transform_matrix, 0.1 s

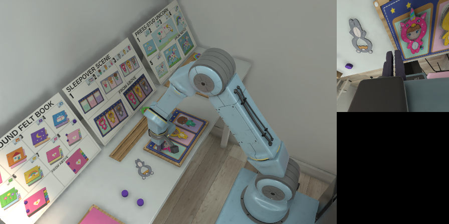R 493 -6 826, 0 0 -100, -15 -99 0, 4. Camera 112 568 1751, 35 -60 -72, -87 -50 -1
matrix: 0.988 -0.151 -0.004 0.493 -0.151 -0.988 -0.001 -0.006 -0.004 0.002 -1.000 0.826; gripper: 0.004

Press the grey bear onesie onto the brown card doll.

matrix: 0.958 -0.288 -0.004 0.509 -0.288 -0.958 -0.001 0.046 -0.004 0.002 -1.000 0.825; gripper: 0.044
